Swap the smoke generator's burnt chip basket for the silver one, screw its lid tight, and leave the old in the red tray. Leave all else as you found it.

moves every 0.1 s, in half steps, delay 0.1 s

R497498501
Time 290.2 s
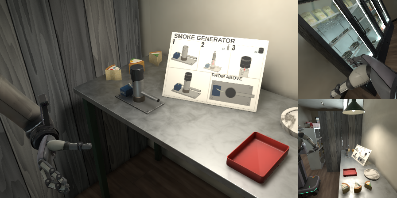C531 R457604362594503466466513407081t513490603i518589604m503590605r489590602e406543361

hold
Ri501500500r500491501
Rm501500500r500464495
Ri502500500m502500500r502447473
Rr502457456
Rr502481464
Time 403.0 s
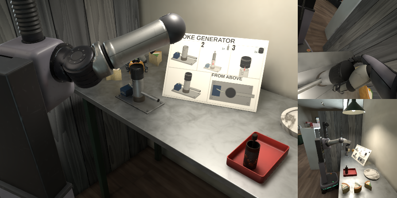C531 R481637538501600500400501507066t513500604i520578606m506578605r491534555e510571471

R496498498499364502500
R496498498500364500500
R496498498500366500500
R496498498501366498500
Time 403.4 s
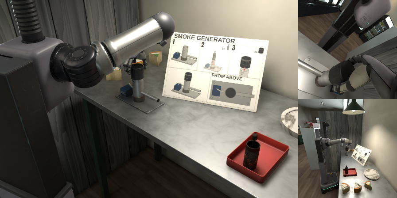C531 R480637538499600501425500434066t513500604i520578606m506578605r491534555e502573487

R498498499499366497500
R498498499499364497500e451472542
R497498501499364497500e450450531
R498496499501364498500
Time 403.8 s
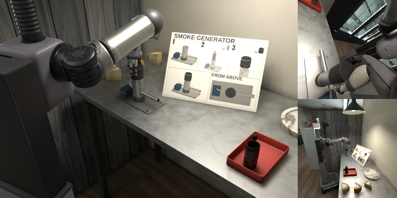C531 R480637538499600500493500400066t513500604i520578606m506578605r491534555e494569494

R498496499500366500500e474446500
R499498497500366500500
R499498497498366499500
R498498499498366499500
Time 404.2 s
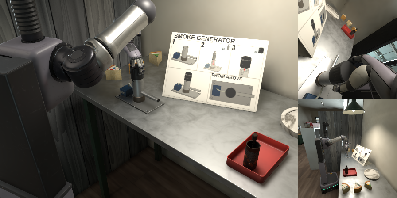C531 R480637538499600500566501425066t513500604i520578606m506578605r491534555e491561493

R498498499500366500500
R496498498500366500500
R496498498500366500500
R496498498500366500500
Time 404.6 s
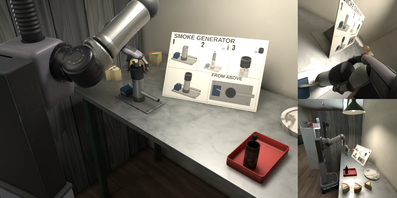C531 R480637538500600500600500493066t513500604i520578606m506578605r491534555e496556485

R496498498500366500500
R496498498500366500500
R496498498502374501500e557518398
R496498498502390501500
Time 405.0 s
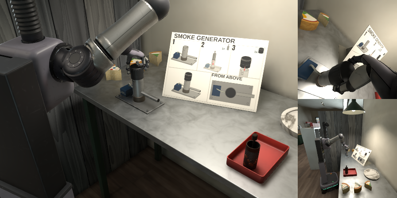C531 R480637538500600499576501566066t513500604i520578606m506578605r491534555e505555469

R498498499503420499500
hold
R497498501500482500500
hold
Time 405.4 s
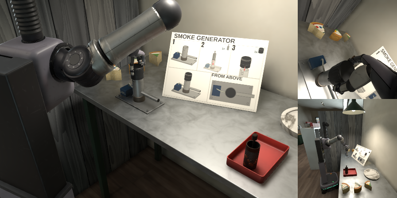C531 R480637537500600500541500591066t513500604i520578606m506578605r491534555e509557461

Rt500506500i500496500m500495500
R497498501500500500500
Rt500506500i500496500m500495500
R497500501t499506500i500496500m500495500
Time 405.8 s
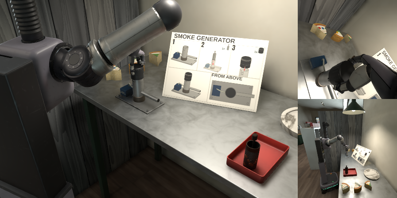C531 R480637537500600500540500592056t513505604i520575606m505574605r491534555e509557461

Rt499501500i500496500m500495500
Ri500496500m499500500
Rt500510500m500496499
Rt502529496i499489500m500488498r500500498
R498498499t504544487i499480497m500479494
Rt504546484i498477496m499477493r500500497
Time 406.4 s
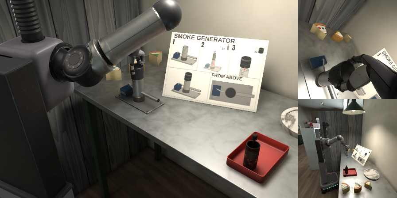C531 R480637537500600500540500592051t513508604i520572606m505572605r491534554e509557461

R499498502500514500500t504546483i498476495m499475493
R499498502500540500500r500500498
R499500502500572500500r500500498
R499500502501602498500r500500498e463488582
